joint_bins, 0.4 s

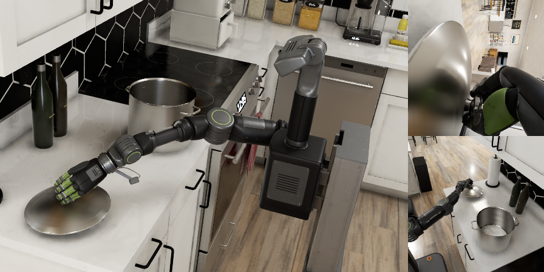R joints 100 -15 73 41 -87 -25 -36, 632 276 68, 73 2 -68, 5 99 9, 29, tips 17 31 112, 25 74 114, 6 77 115, -12 72 111, -28 73 99. Torso joints 735. Camera -30 1430 996, 21 -85 -47, -95 -30 11

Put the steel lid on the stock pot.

138 143 143 146 120 115 130 37 129 136 124 128 122 126 128 123 127 128 126 128 128 127 129 128
